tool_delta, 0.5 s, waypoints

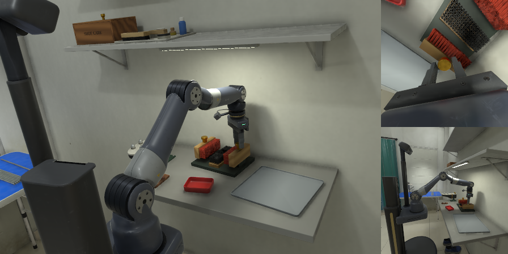R 147 580 1287, 0 100 0, -30 0 95, 38. Base. Camera 697, -4 35 94, 99 11 0

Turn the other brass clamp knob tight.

R500500501500500455500 B501500500
